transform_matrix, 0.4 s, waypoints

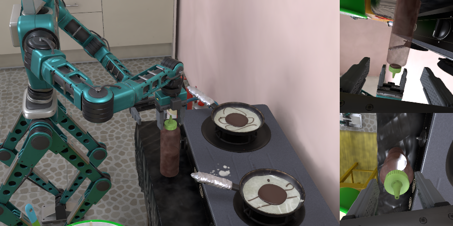R 449 -314 838, 0 0 -100, 97 25 0, 65. L 409 -171 765, 21 -97 -7, 98 21 0, 92. Camera 182 -1557 1752, 17 81 -57, 98 -19 2
right matrix: -0.254 0.967 0.003 0.449 0.967 0.254 0.001 -0.314 0.000 0.003 -1.000 0.838; gripper: 0.065
left matrix: -0.019 0.977 0.212 0.409 0.068 0.213 -0.975 -0.171 -0.997 -0.004 -0.071 0.765; gripper: 0.092

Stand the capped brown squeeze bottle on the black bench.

right matrix: -0.253 0.967 0.006 0.449 0.967 0.253 -0.002 -0.314 -0.003 0.006 -1.000 0.886
left matrix: -0.027 0.977 0.213 0.409 0.071 0.214 -0.974 -0.171 -0.997 -0.011 -0.075 0.765
